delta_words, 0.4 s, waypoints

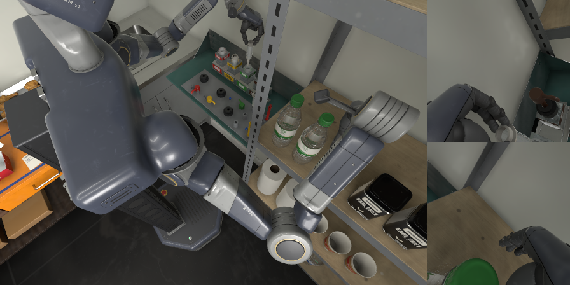R 314 514 309, 0 100 0, 58 0 81, 96, tips 15 -12 123, 21 106 124, 4 106 125, -13 107 122, -28 104 102. L 116 577 798, 0 100 -1, -100 0 -4, 17, tips 14 -29 124, 24 -61 126, 5 -62 125, -10 -43 56, -22 -42 51. Base. Camera 1744, -6 87 49, 100 7 0

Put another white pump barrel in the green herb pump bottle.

R right 0 tipaway 0 L down 8 near 1 tipright 1 close 15t502483495i498512496m501507498r500501500l500500500 B500500500
